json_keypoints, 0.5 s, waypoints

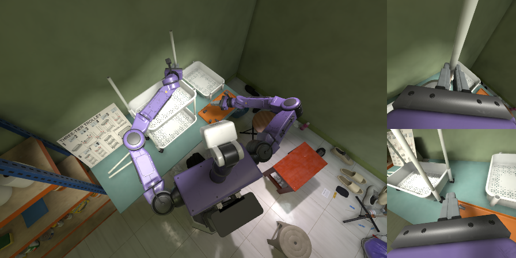R 557 -292 194, 63 63 -45, 71 -70 0, 0. L 721 -108 496, 82 -45 -34, -48 -88 0, 13. Base. Camera -36 136 1259, 40 -18 -90, -45 -89 -2
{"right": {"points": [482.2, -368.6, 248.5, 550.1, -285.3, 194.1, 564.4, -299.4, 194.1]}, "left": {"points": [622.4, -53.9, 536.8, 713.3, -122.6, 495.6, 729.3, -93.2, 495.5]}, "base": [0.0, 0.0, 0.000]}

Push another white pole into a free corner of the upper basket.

{"right": {"points": [481.3, -368.4, 249.0, 549.3, -285.2, 194.6, 563.5, -299.3, 194.6]}, "left": {"points": [621.3, -54.1, 540.8, 715.4, -117.0, 499.8, 725.2, -99.1, 499.8]}, "base": [-0.2, 0.0, 0.000]}
